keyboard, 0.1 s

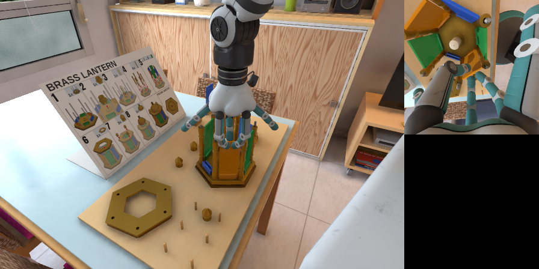R 63 330 441, 3 100 -2, -3 -2 -100, 16, tips 0 -16 147, 111 -36 131, 10 13 147, -10 12 147, -112 -37 130. Camera 488, -1 58 82, 100 1 0

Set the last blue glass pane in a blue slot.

> a1 r18 w10 e3 middle -1 0 0 little -1 0 -1
